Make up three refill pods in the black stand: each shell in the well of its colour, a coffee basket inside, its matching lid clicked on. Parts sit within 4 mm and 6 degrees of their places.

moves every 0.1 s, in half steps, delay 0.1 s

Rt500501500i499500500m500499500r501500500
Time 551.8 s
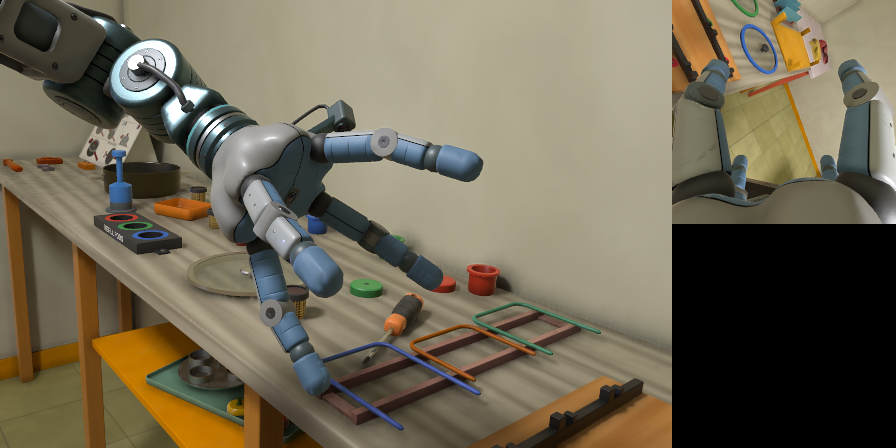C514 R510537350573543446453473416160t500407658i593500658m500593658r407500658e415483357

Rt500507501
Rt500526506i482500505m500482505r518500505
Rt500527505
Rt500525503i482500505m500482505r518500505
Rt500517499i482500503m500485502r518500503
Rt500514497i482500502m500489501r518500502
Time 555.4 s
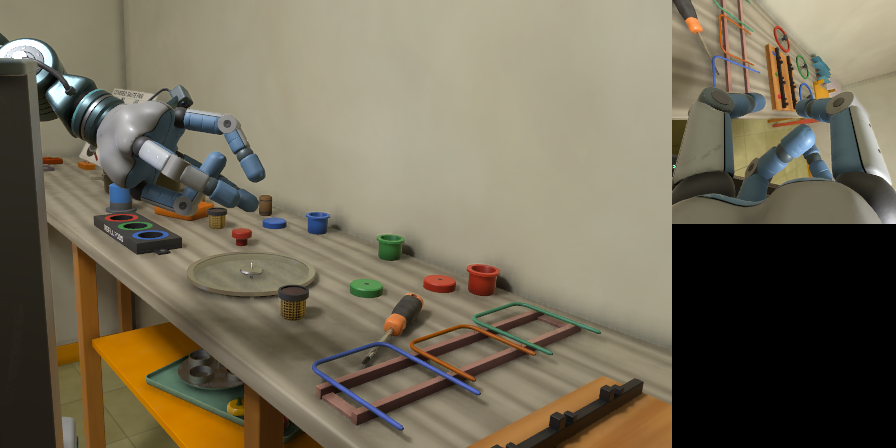C514 R473537413588543481492473404068t500456658i533500657m500543658r525500611e384483379

Rr500500494 B567501522
Rr500500494 B569502523
Rr499500494 B570502523
Rr499500494 B570502522
B570501521
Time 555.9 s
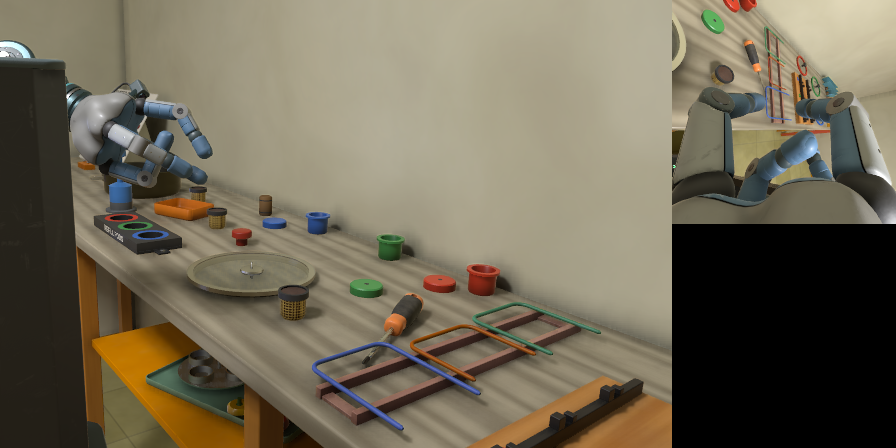C514 R451537451590543488500473404068t500456658i533500657m500543658r524500602e365483410

B569501522
B567501522
B564502522
B561501520
B557501518
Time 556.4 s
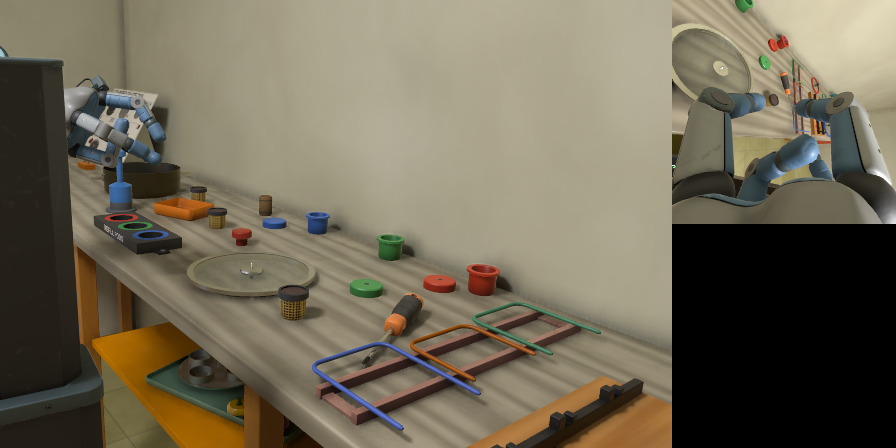C514 R429537484590543495508473404068t500456658i533500657m500543658r524500598e344483439

B553501517
B548501516
B542501513
B536501511
B531501509
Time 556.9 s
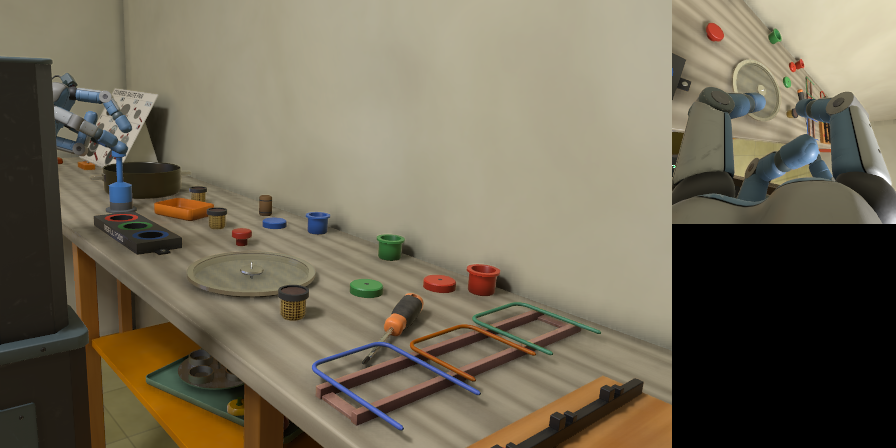C514 R405537513590543502515473405068t500456658i533500657m500543658r524500598e326483459

B524501507
B517500505
B510500502
hold
hold
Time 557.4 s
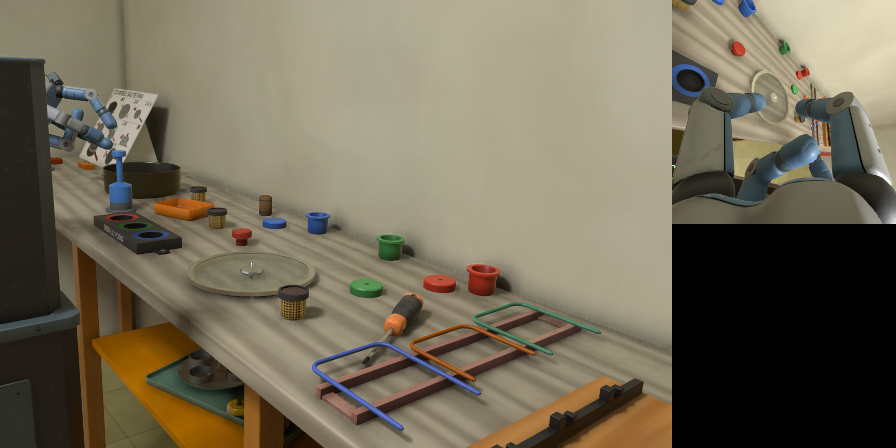C514 R396537523590543504517473405068t500456658i533500657m500543658r524500598e319483468

R502500500 B500500500
R510502508500498502500
R522506516501496504500
R543512527501492506500
R560516542504490509500
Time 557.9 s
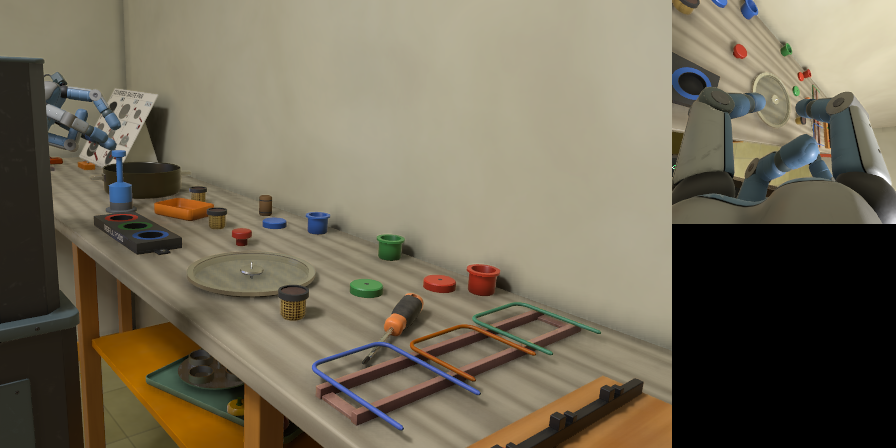C514 R398538525590544505519474405068t500456658i533500657m500543658r524500598e319483469

R575520553503486514500
R584522557503484514500
R587522559503482514500
R587522561503482516500
R589522560503482516500
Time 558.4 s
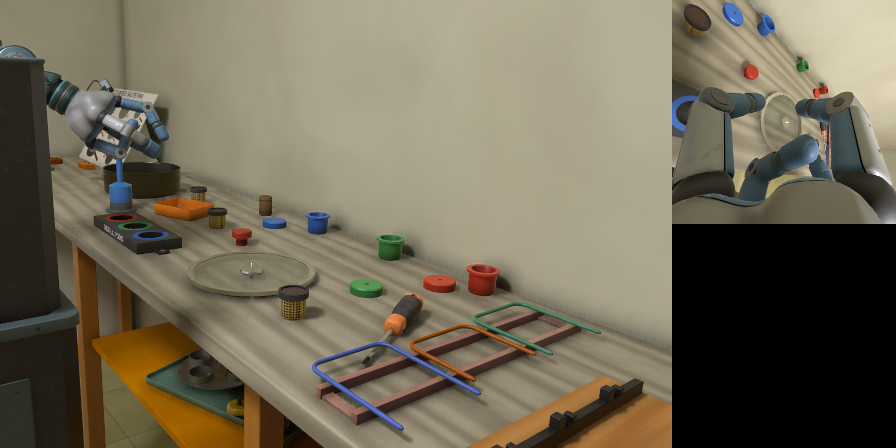C514 R415543537584552515530478407068t500456658i533500657m500543658r524500598e324483479

R589524560503482514500
R587526561503480514500
R587526561503480514500
R589526560501480514500
R588526563499480515500
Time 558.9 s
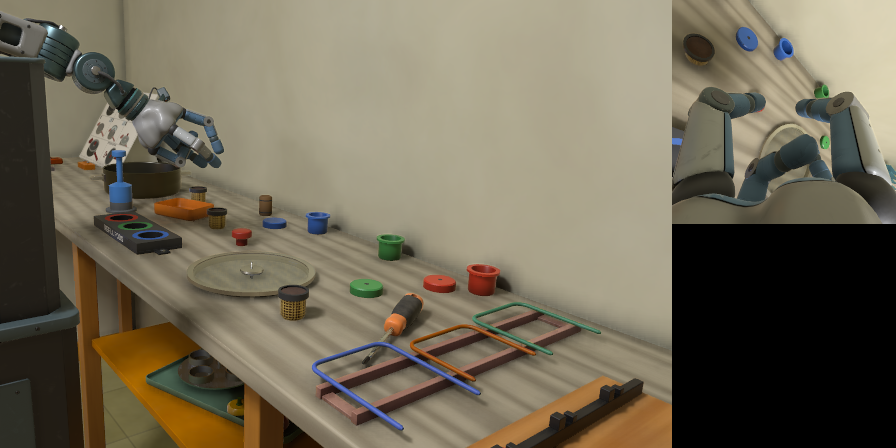C514 R438550553573562528547484413068t500456658i533500657m500543658r524500598e340485495

R587528561499482515500
R587530561499482515500
R587530561499480515500e611540547
R587532561499480515500
R587534561499480515500
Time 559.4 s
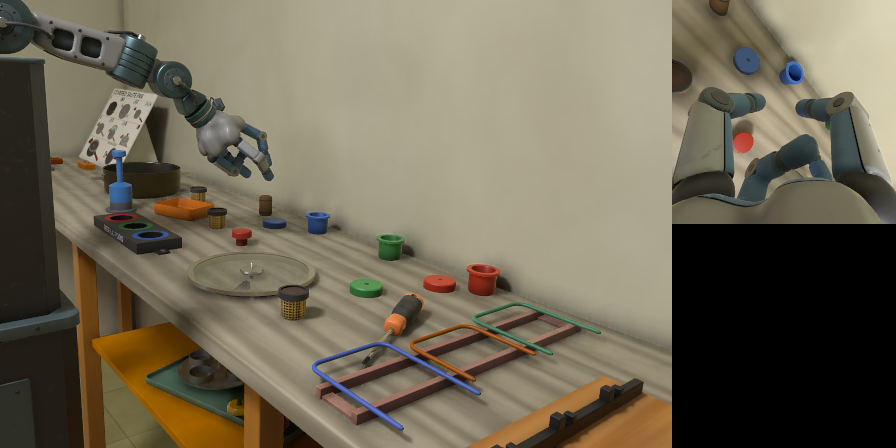C514 R461558570559572537562490422068t500456658i533500657m500543658r524500598e366492510

R587536561499482515500
R587540559497482513500
R580542556497482513500
R568546549498484511500
R556544539498486509500
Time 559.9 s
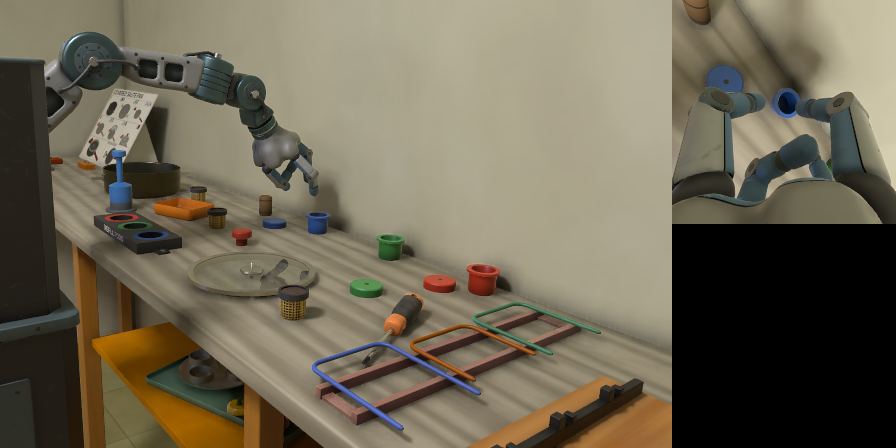C514 R485568587540581543575497434068t500456658i533500657m500543658r524500598e398505522

R532536526
R515526513500496502500
R501512506
hold
R502502500
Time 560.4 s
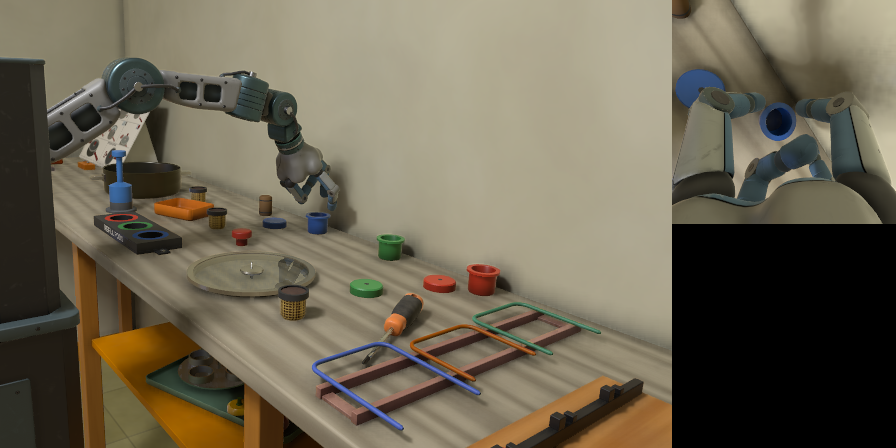C514 R493577593534583545580500440068t500456658i533500657m500543658r524500598e411513525

hold
hold
R502506502
R504516501
R506526501
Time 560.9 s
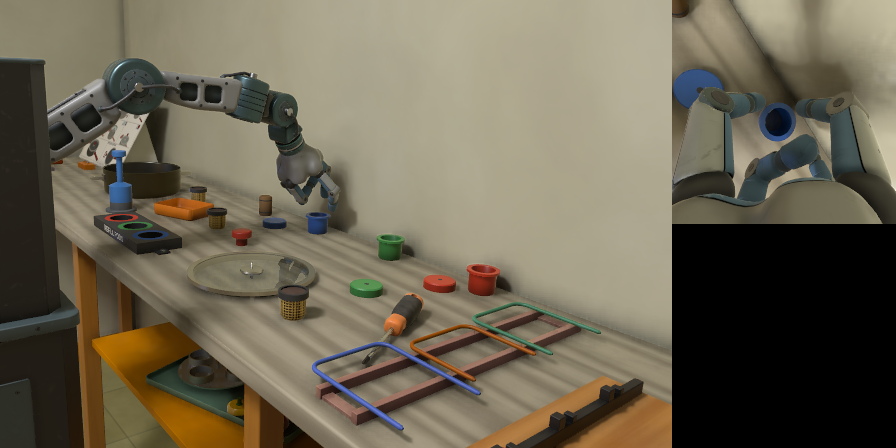C514 R493577593534583545580500440068t500456658i533500657m500543658r524500598e412514526

R504530501
R502526502
R500516500
hold
hold
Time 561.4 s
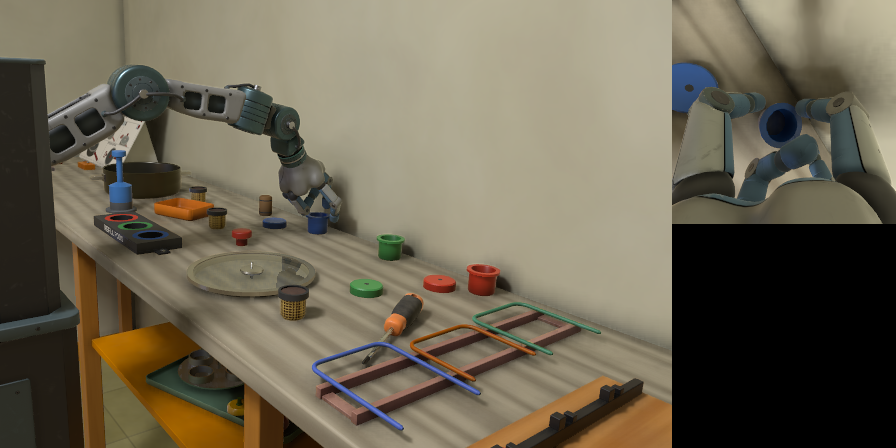C514 R494584593534583545580500440068t500456658i533500657m500543658r524500598e413516526

R500500500
hold
Rt500507500m500491500
R500500500
hold
hold
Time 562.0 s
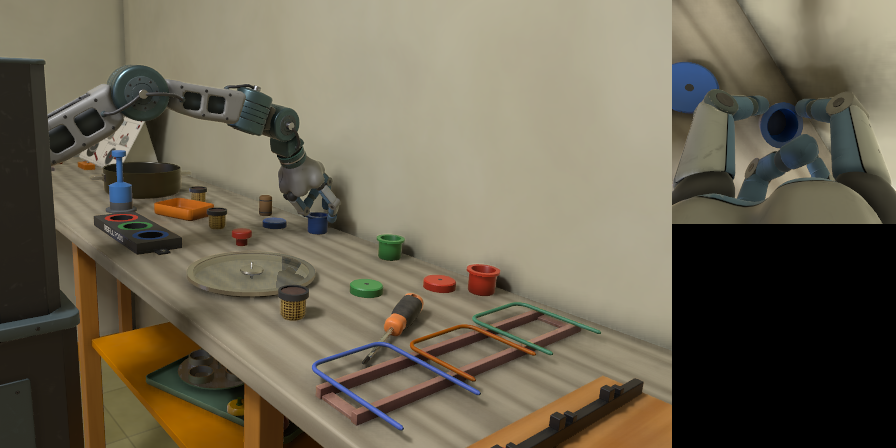C514 R494584593534583545580500440055t500462658i533500657m500536658r524500598e413516526

Rm500498499
Rt500502499m500497499
Rm500496498
Rt500503499m500495498
hold
Rm500495498
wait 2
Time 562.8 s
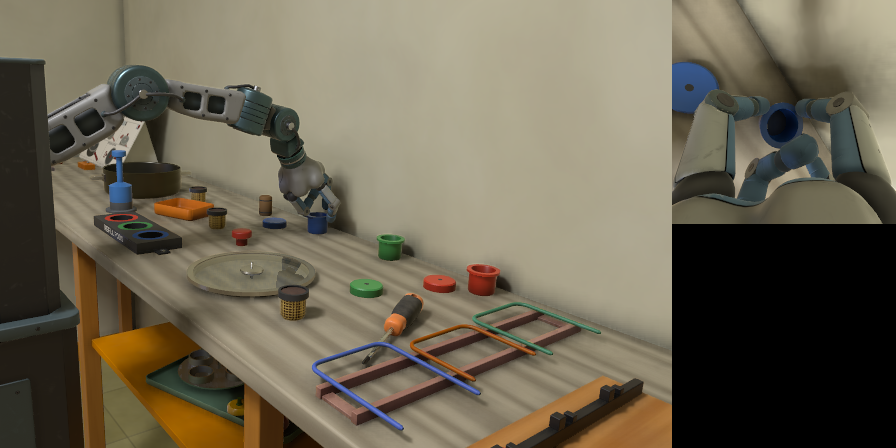C514 R494584593534583545580500440053t500463657i533500657m500535657r524500598e413516526

R500488500
R496472499500498500500
R481452490500496500500
R461440480500496500500
R434446469500494500500e440456476
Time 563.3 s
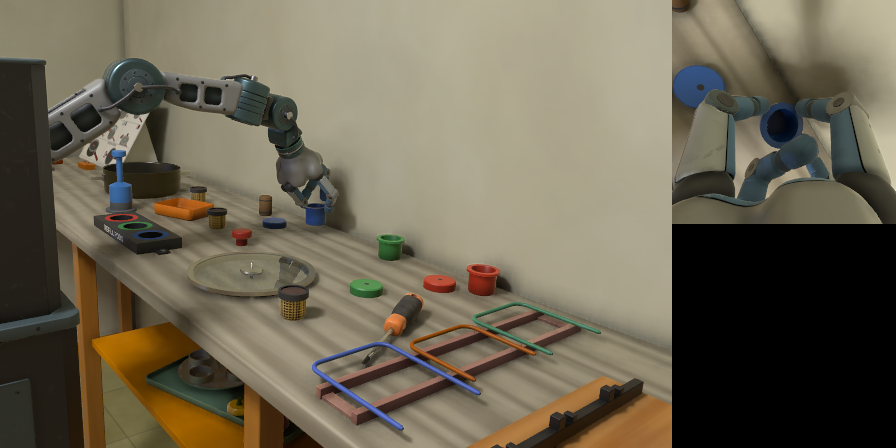C514 R492577592533583545581500441053t500463657i533500657m500535657r524500598e411514525

R413464460500492500500
R404480454500490500500
R403492452498490500500
R401500452498490502500
R401502452498490502500
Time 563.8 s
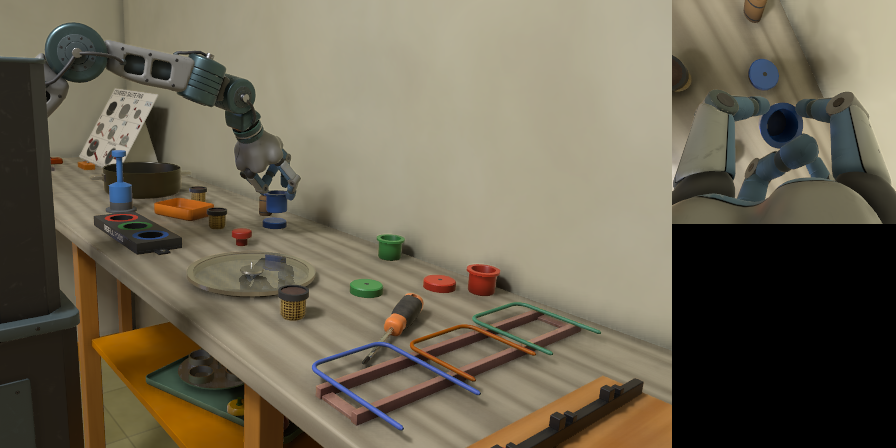C514 R471570582531582548584500446053t500463657i533500657m500535657r524500598e391501516

R401500452498490500500
R401500452498490500500
R399502452498490502500
R401502452498490502500
R401502452498490502500
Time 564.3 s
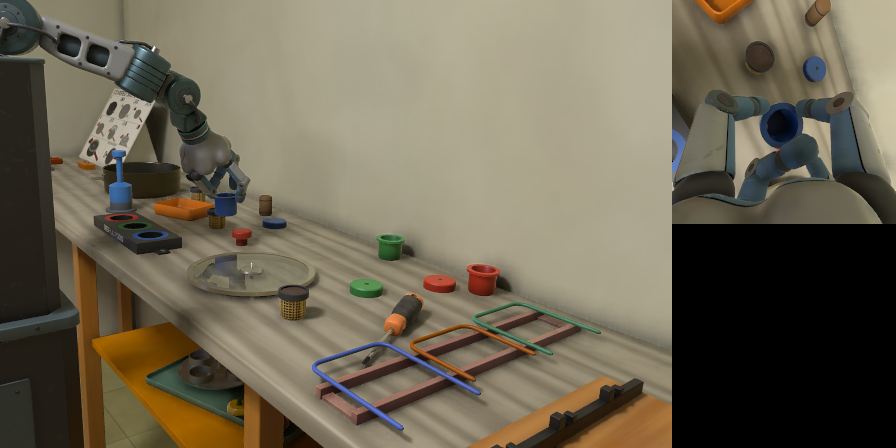C514 R442570568526582551589500455053t500463657i533500657m500535657r524500598e369491505

R401502452498490500500
R401504452498490500500
R404506454498490502500
R415514459498492502500
R432520468498492502500
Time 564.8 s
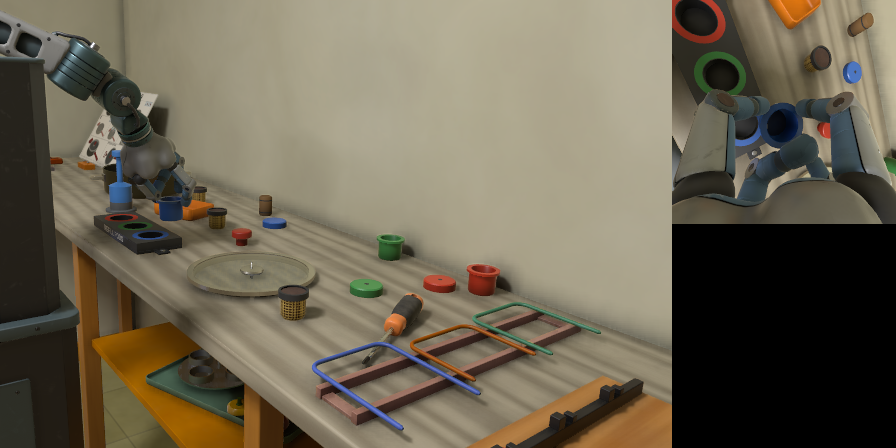C514 R419570557522582552593500462053t500463657i533500657m500535657r524500598e348485494

R459524480e479500480
R484524491
hold
R500506500
hold
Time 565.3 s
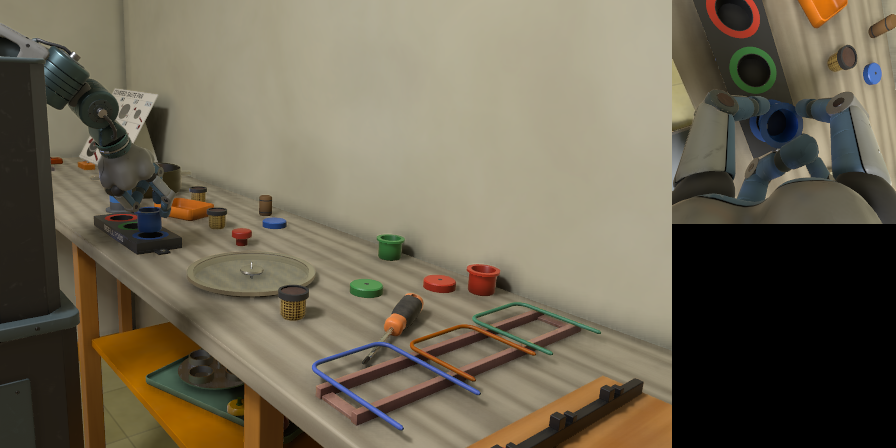C514 R409576552519583553594500465053t500463657i533500657m500535657r524500598e343485490

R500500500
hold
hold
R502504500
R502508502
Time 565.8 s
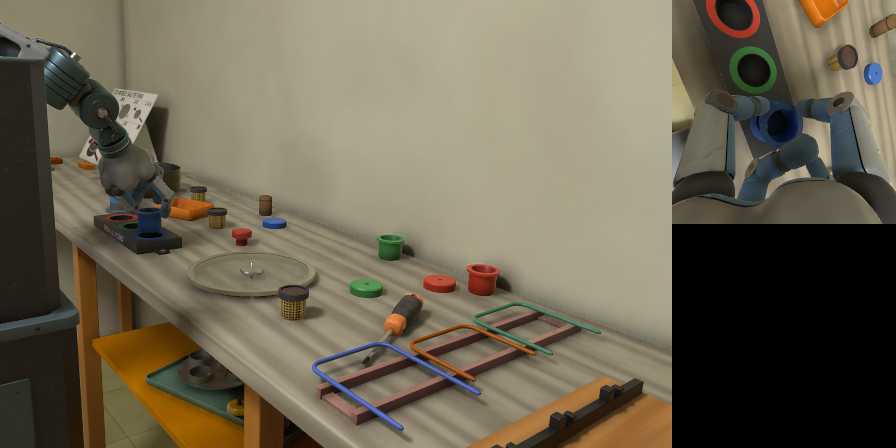C514 R409576552519583553594500465053t500463657i533500657m500535657r524500598e343485490

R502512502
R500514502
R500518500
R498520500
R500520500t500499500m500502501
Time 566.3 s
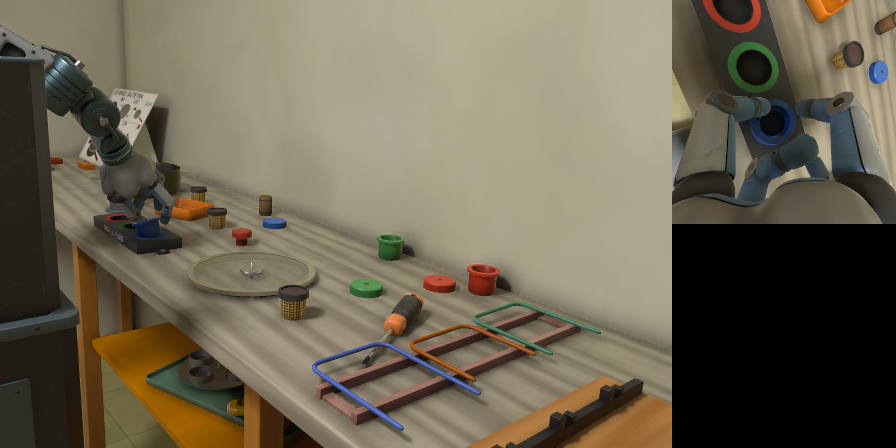C514 R409580552519583552594500465048t500465657i533500657m500532656r524500598e345485491

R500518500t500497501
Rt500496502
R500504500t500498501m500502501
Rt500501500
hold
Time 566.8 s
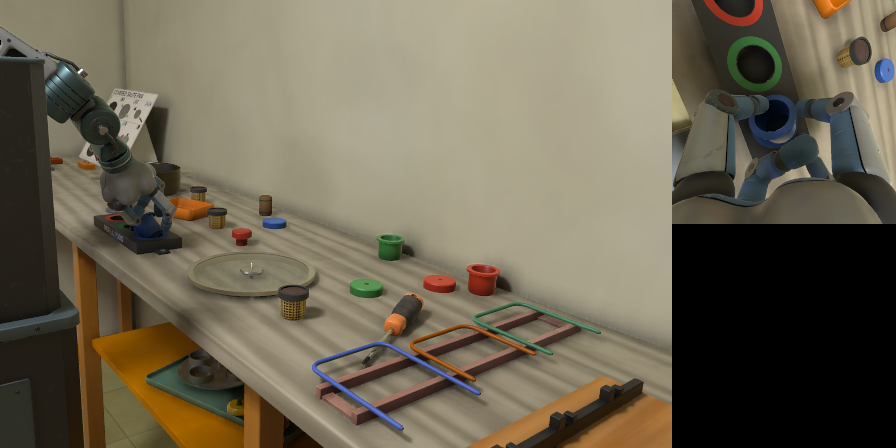C514 R409583552519583553594500465054t500461658i533500657m500534657r524500598e347486492

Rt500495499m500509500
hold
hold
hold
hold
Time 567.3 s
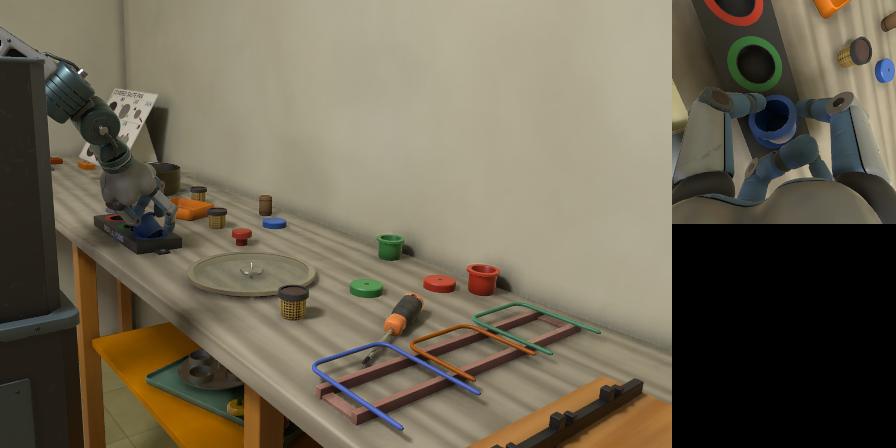C514 R409583552519583552594500465067t500457657i533500657m500543657r524500598e347486492

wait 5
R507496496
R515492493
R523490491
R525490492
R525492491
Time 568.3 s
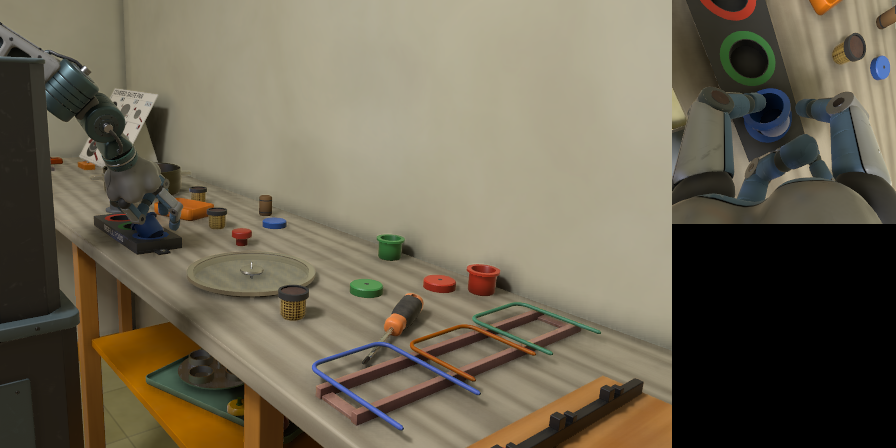C514 R413581551519583553594500465068t500457657i533500657m500543657r524500598e348486492

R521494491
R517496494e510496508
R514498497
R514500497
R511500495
